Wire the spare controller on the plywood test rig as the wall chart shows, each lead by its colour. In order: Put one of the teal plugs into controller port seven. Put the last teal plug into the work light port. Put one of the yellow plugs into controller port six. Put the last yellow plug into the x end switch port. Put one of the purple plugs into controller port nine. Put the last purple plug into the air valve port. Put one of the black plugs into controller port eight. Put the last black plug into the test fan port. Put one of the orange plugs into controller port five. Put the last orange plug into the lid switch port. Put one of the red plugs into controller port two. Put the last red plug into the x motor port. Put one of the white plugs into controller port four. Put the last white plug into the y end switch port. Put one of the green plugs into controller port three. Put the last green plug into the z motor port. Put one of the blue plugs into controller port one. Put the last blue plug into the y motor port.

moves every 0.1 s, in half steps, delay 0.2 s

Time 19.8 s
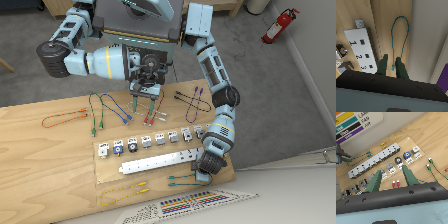C570 R489681313488575435402500518056e417638344 L551728255498599489493489401022e580684334

L503520492501476498500
R500500500
L500504500500498500500
hold
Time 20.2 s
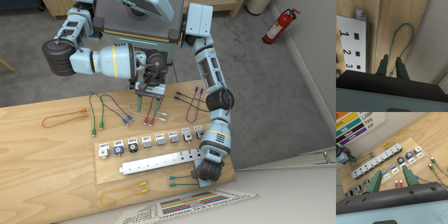C570 R491680313488574434402500518056e422636344 L553734253501600493519493402022e573684331

hold
hold
L500510500498500499497
L500522500494498498494
L502542501491498499500
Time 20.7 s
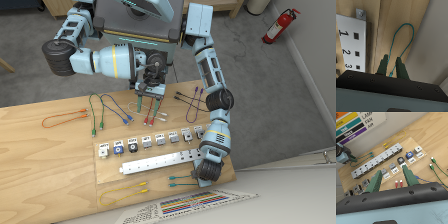C570 R491680313488574434402500518056e422636344 L553734253501600493519493402022e573685331

L503554500491498499500
L500556500
L500546500496500499500
L500534500
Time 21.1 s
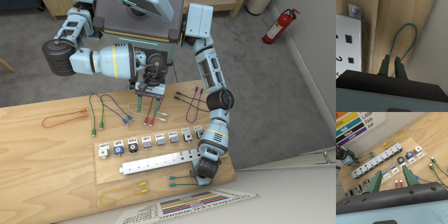C570 R491681313488574434402500518056e422636344 L553743253502599488520488403016e575690333

L500520500500500500484
L500510500
hold
hold
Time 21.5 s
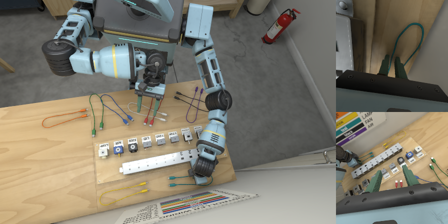C570 R491680313488574434402500518056e421636344 L553749253503599486520486403016e574693334

hold
hold
hold
hold
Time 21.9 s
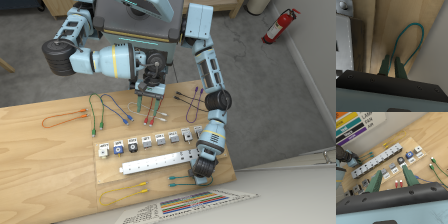C570 R491681313488574434402500518056e422636344 L553749253503599487520487403013e574693334

L501504496
L501486496
L500458497
L500414500497506500500e522462496
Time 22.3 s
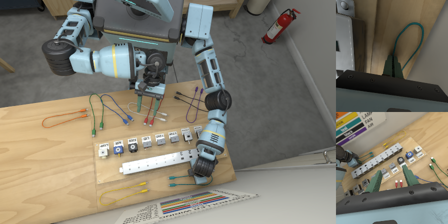C570 R491680313488574434402500518056e422636344 L553750253503599487520487403003e574693334

L499384502496512502500e527450497
L500372500493526503500e526448498
L498374499490538503500e524452500
L497374498488546504500e523452502
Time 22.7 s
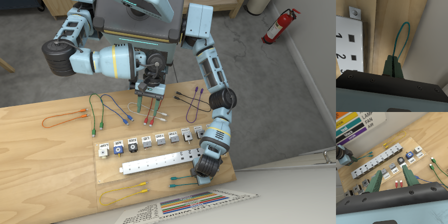C570 R491680313488574434402500518056e422636344 L553733252501599484516484402003e578686333

L497374498483550503500e520450502
L497370498482550502500
L496372499480550501500
L494374501480550498500
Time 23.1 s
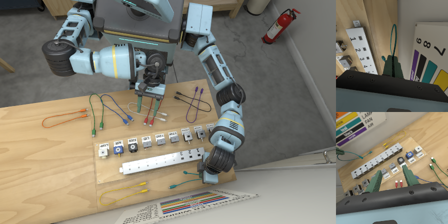C570 R491680313488574434402500518056e421636344 L552706252493597476484475404003e583676334

R500500500 L496374499478548497500
L493372500476548496500
L490374503475548494500e494438501
L485372507475546494500e490436503
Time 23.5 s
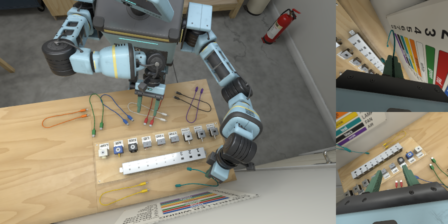C570 R491680313488574434402500518056e422636344 L551677252482592466451462422003e584664333

L483374510473544493500e486436502
L473376521470546491500
L464382531468544490500
L448400547468542490500
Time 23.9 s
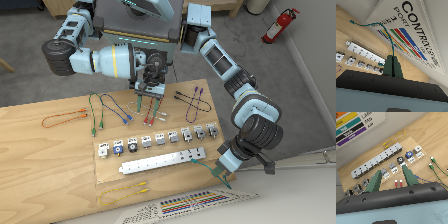C570 R491681313488574434402500518056e422636344 L549650253473586457426452452003e582651334

L432416562466542489500
L420440573468540487500
L412458580466538486500
L408476582466538486500e510510502
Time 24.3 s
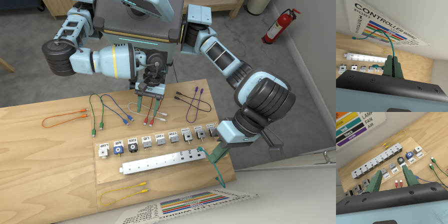C570 R491680313488574434402500518056e422636344 L537627262463577447413452491003e581644335

L410484583464536485500
L415492580464534485500
L420494573467532484500
L429498563470528487500
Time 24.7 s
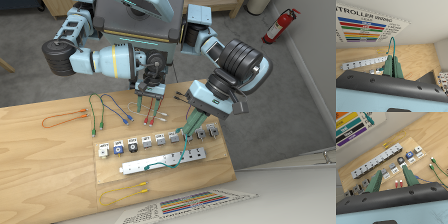C570 R491680313488574434402500518056e421636344 L518620280456566440410465527003e583645336

L437498556472524488500
L447500548476518488500
L455498540478514490500
L465498532482512490500
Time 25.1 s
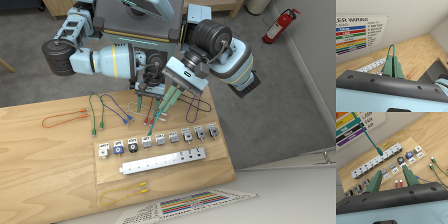C570 R491680313488574434402500518056e422636344 L502619294449556435416484552003e581646334

R500504497 L473500525487510494500
R499520487 L481500516492506497500
R500534478 L489500509494504498500
R500524483500502500500 L495498504
